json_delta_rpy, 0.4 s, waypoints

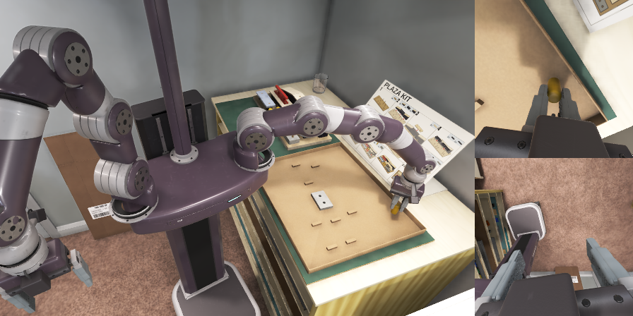R 248 -369 351, 0 0 -100, 0 -100 0, 94. L 311 668 57, 0 0 -100, 84 54 0, 20. Base. Camera 643 -167 919, -67 34 -66, 47 88 -2

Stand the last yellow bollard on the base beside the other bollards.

{"right": {"position": {"x": -0.1, "y": 0.0, "z": 0.1}, "rotation": {"roll": 0.0, "pitch": -0.1, "yaw": 0.0}}, "left": {"position": {"x": 0.1, "y": 0.3, "z": 46.9}, "rotation": {"roll": 0.1, "pitch": 0.0, "yaw": 0.0}, "grip": 0.00}, "base": {"forward": -0.2, "left": 0.0, "turn_left": 0.0}}
